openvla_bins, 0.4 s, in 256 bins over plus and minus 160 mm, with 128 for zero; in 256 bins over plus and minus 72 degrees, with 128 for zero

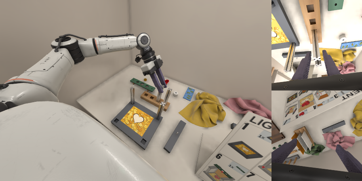R 603 94 135, 24 62 75, -35 -66 66, 128. L 149 -13 505, 46 82 34, 58 -57 57, 38. Base. Head 36 45. Camera 490, 0 -71 -71

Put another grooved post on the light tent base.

128 128 128 128 128 128 255 128 134 134 128 128 128 77 128 128 128 128 128
